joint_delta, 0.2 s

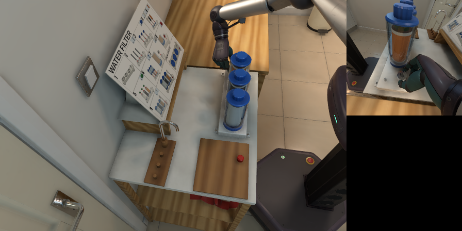R joints 56 88 43 44 -19 95 -99, 457 -277 63, -46 10 -89, 21 98 0, 14, tips 14 27 124, 15 67 125, 6 43 67, -10 40 60, -21 40 54. Torso joints 799. Base. Camera 484 546 868, 19 -54 -82, -98 -20 -9

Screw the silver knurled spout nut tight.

R602468513617577339650486t503516496i502483495m500500497r500501497l500501498 B500500500
